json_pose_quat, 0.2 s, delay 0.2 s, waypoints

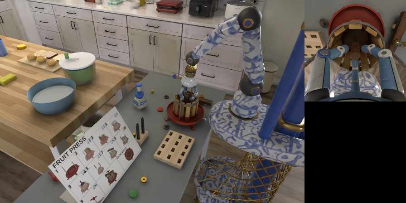R 384 34 937, 3 3 -100, -49 -87 -4, 38, tips 0 -27 146, 23 13 146, -23 13 146. Base. Camera 73 1051 1703, 38 -70 -61, -89 -47 -1
{"arm": {"position": [0.384, 0.034, 0.937], "rotation": [0.020, -0.966, 0.256, -0.011], "gripper": 0.038, "thumb": [0.000, -0.027, 0.146], "index": [0.023, 0.013, 0.146], "middle": [-0.023, 0.013, 0.146]}, "base": [0.000, 0.000, 0.000]}

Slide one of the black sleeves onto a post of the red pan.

{"arm": {"position": [0.385, 0.035, 0.959], "rotation": [0.017, -0.966, 0.256, -0.008], "gripper": 0.036, "thumb": [0.000, -0.026, 0.146], "index": [0.022, 0.013, 0.146], "middle": [-0.022, 0.012, 0.147]}}
